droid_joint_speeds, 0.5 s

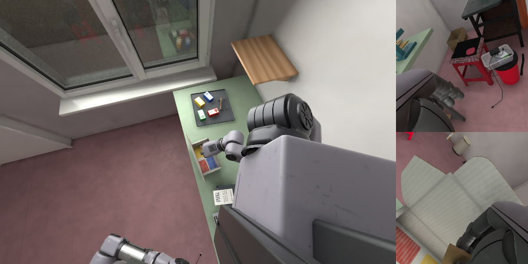R joints -57 -5 140 18 -48 -55, 163 -230 164, 14 -17 -98, 79 61 0, 1, tips 15 40 123, 21 57 125, 5 56 125, -12 43 55, -28 40 51. L joints 15 5 65 -12 -109 155, 383 390 70, 8 4 -100, 92 -39 6, 96, tips 15 12 123, 26 -105 124, 5 -106 125, -16 -106 122, -40 -102 103. Torso joints 596. Base. Head -74 69. Camera 175 -54 924, 10 -35 -93, -96 -27 0

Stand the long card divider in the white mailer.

[0.06, 0.21, -0.07, 0.21, -0.13, 0.25, 1.00, 0.000, 0.000, 0.000, 0.000, 0.000, 0.000, 0.000, 0.000, 0.000, 0.000, 0.000, 0.000, 0.000, 0.000, 0.000, 0.00, 0.00, 0.00, 0.00, 0.00, 0.00, 0.00, 0.000, 0.000, 0.000, 0.000, 0.000, 0.000, 0.000, 0.000, 0.000, 0.000, 0.000, 0.000, 0.000, 0.000, 0.000, 0.000, 0.000, 0.000, 0.000, 0.00, 0.00]
